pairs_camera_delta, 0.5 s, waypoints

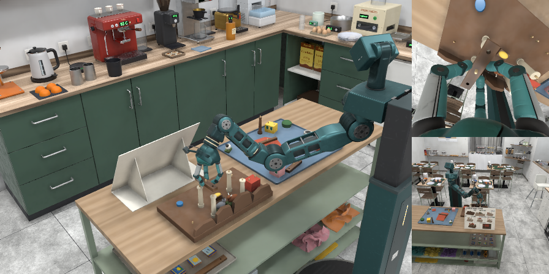R 6 172 1602, -1 89 46, 77 -28 56, 29, tips 0 -26 152, 18 10 151, -18 10 151. Base. Camera 1111, -4 -87 -49

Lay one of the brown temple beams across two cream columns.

position x=+0 y=+10 z=+3 rotation rx=-0.2 ry=+0.0 rz=+0.1 grip=-15 thumb thumb_x=+0 thumb_y=+7 thumb_z=-2 index index_x=-3 index_y=-4 index_z=-2 middle middle_x=+2 middle_y=-4 middle_z=-1
